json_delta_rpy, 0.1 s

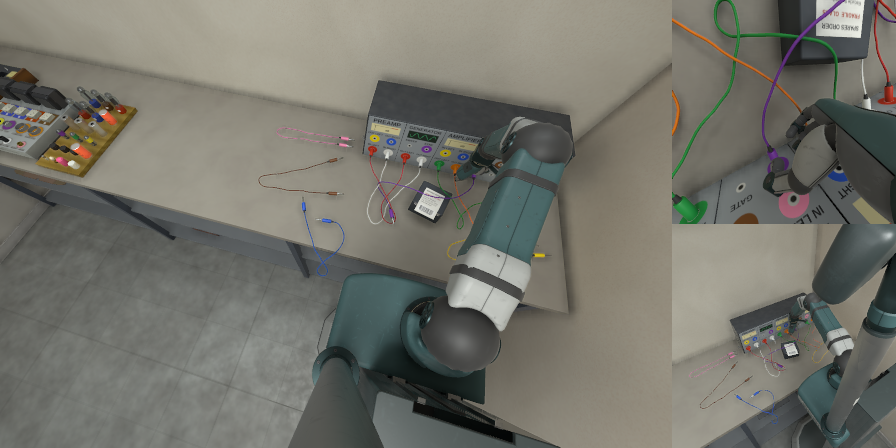R 700 -181 933, 45 -61 -66, -11 69 -71, 22, tips 17 22 107, 16 74 108, 7 43 75. Base. Camera -2 189 1756, 40 11 -91, 26 -96 0

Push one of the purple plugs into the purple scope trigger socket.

{"arm": {"position": {"x": -1.2, "y": 2.1, "z": 18.3}, "rotation": {"roll": 0.4, "pitch": -1.5, "yaw": -2.0}}}
